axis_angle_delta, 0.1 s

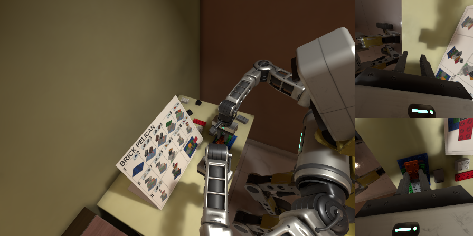R 387 -80 70, 0 0 -100, 99 -11 0, 24. L 330 200 154, 0 0 -100, 99 -10 0, 33. Base. Camera 253 495 851, 38 -56 -73, -87 -49 -8

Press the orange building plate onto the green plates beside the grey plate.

right position: 0.0 0.0 -0.2; rotation: -0.54 0.84 -0.05 0.3; gripper: 0.0
left position: 0.0 0.0 0.0
base: 0.0 0.0 0.0
